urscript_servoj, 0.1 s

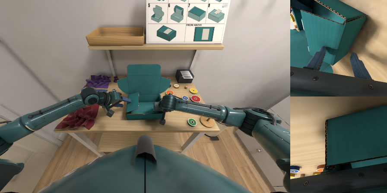R joints 56 33 -82 106 30 -78 74, 492 -100 24, 52 1 -86, -3 100 0, 9. L joints 44 52 -61 111 62 -47 62, 488 122 81, 43 -55 -72, -2 79 -61, 59. Torso joints 379. Base. Head 0 46. Camera 108 1 528, 70 0 -72, 0 -100 0
servoj([0.9803, 0.5820, -1.4292, 1.8580, 0.5283, -1.3540, 1.2889]) # right
rq_move(234) # right
servoj([0.7731, 0.8993, -1.0595, 1.9401, 1.0814, -0.8262, 1.0836]) # left
rq_move(119) # left
set_torso([0.379])
set_base([0.000, 0.000, 0.0000])
set_head([-0.0006, 0.7994])

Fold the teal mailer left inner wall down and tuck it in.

servoj([0.9726, 0.5772, -1.4378, 1.8448, 0.5219, -1.3433, 1.2890]) # right
rq_move(240) # right
servoj([0.8265, 0.7975, -1.1119, 1.9672, 0.8605, -1.0188, 1.2232]) # left
rq_move(125) # left
set_base([0.000, 0.000, 0.0001])
